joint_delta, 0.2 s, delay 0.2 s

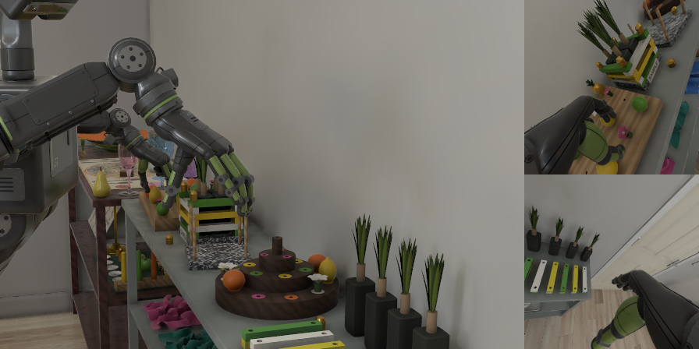R joints 78 86 -51 109 -103 85 -147, 431 -452 319, 0 0 -100, 98 -22 0, 96, tips 15 -12 123, 21 106 124, 4 106 125, -13 107 122, -28 104 102. L joints 106 130 -109 88 114 -57 -68, 189 656 98, 10 9 -99, -97 23 -8, 50, tips 15 -14 125, 24 -79 126, 6 -79 125, -10 -40 66, -21 -39 60. Torso joints 422. Base. Camera 532 -1556 580, -2 98 -19, 100 2 1

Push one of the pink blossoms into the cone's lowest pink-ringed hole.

L507501484496499509492499t500500500i500500500m500500500r500500500l500500500 B500500500
